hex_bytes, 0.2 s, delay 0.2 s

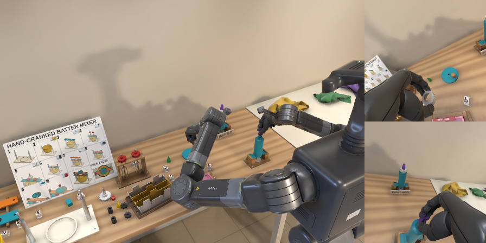R 330 868 1118, -30 95 11, 11 -7 99, 9, tips 16 33 124, 23 56 126, 6 58 124, -10 43 56, -22 42 51. L 33 861 1032, 0 100 0, 69 0 -72, 25, tips 15 -25 124, 24 -66 126, 6 -64 125, -10 -43 56, -22 -41 51. Base. Camera 1059, -2 58 81, 100 4 0

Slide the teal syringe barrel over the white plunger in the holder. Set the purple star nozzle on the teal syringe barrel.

7F77F4826800800800FFF7F17FA8048008008008008008008008008008008008007FD7FB803800800800E5B800800800800800800800800800800800800800800800800800800
